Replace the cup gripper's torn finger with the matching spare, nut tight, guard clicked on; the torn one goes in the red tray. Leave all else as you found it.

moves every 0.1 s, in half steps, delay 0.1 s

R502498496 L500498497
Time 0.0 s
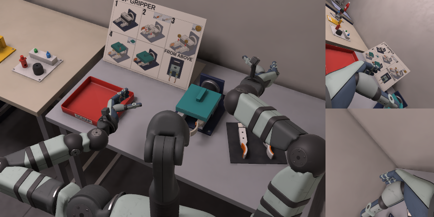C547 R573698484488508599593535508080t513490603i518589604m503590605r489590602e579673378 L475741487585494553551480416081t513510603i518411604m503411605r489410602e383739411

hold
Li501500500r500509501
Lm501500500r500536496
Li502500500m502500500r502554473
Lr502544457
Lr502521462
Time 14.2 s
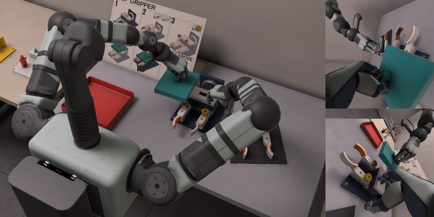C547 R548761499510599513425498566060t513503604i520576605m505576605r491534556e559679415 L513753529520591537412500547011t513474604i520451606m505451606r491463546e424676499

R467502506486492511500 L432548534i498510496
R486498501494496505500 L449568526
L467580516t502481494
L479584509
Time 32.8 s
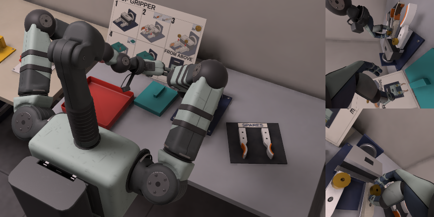C547 R539773502500600500583500556024t513518604i520555606m506555606r491534555e531676442 L497758533522579558402518512057t512496605i520426605m505426605r491466555e408677501

R498500497500460500500t502521495i498492497m499493496
R498500497498424501500t502520494i498490497m499492496r500500497e570496449
R498500497498408501500t502520494i498489497m500490496
R498500497501404502500i499488496m500490496r500500498
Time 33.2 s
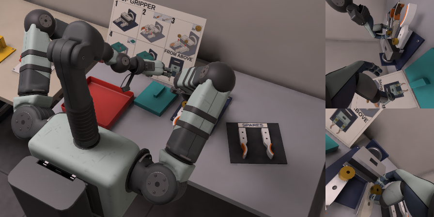C547 R539773502500600499564501577020t513522604i520555606m505554605r491534553e538675437 L496758533522579558402518512057t512496605i520426605m505426605r491466555e408677501

R498500497501404502500r500500498
R496500498500404500500t501519494r500500498
R496500498500402500500
R495500497500402500500r500501498
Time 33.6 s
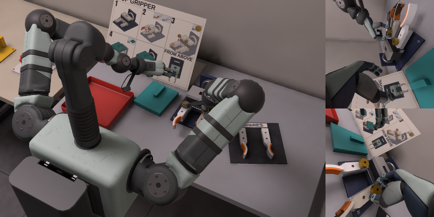C547 R539772502500600500499500600020t513522604i521555605m505554605r491534551e553678424 L497758533522579558402518512057t512496605i520426605m505426605r491466555e408677501

R496500498500402500500
R498500497498404501500
R498498497500404500500r500501498
R498500497499404498500
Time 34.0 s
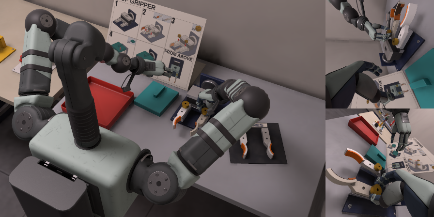C547 R539772502500600500433500574020t513522604i521554605m505554605r491535549e556684426 L497758533522579558402518512057t512496605i520426605m505426605r491466555e408677501

R499498498499402498500
R499498498500404500500
R499498498498406501500
R499498498497404500500
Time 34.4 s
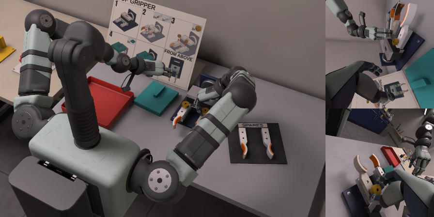C547 R539773502500600500401500511020t513522604i521554605m505554605r491536547e550691439 L497758533522579558402518512057t512496605i520426605m505426605r491466555e408677501

R499498498499404498500
R499498498500412500500
R499494498500444500500
R499492498
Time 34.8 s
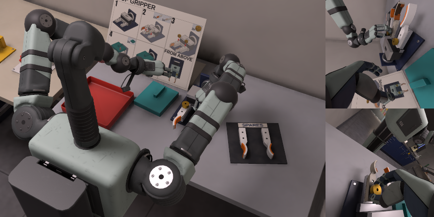C547 R539773502500600500417500444020t513522604i521555605m505554605r491536547e541703451 L497758533522579558402518512057t512496605i520426605m505426605r491466555e408677501

R499490498
R500490497
Rt500516495i497490497m500492497r500501500
hold
